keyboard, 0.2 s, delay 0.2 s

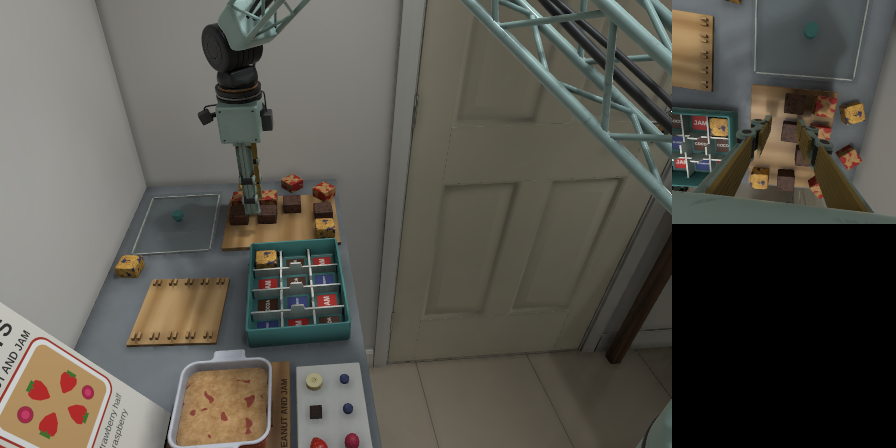R -188 586 900, 1 100 0, -4 0 100, 49. Camera 677, 0 59 81, 100 0 0

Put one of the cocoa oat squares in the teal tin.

> w1
